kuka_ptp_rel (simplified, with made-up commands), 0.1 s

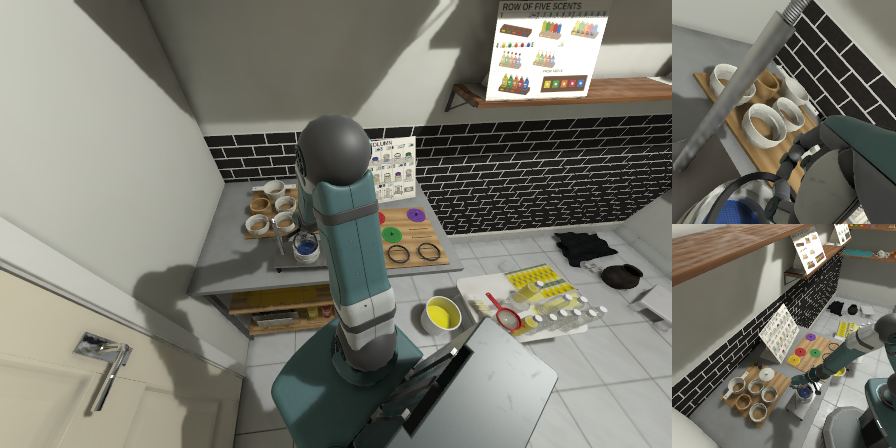R joints 17 21 135 -17 0, 506 -120 924, 6 -2 -100, 96 -29 6, 0, tips 18 38 105, 21 52 108, 6 45 62. Torso joints 649. Base. Head -39 49. Camera 0 123 1598, 51 -42 -75, -63 -77 0

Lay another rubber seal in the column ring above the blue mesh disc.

PTP_REL {A1 -0.04, A2 0.93, A3 0.02, A4 -0.95, A5 0.03}
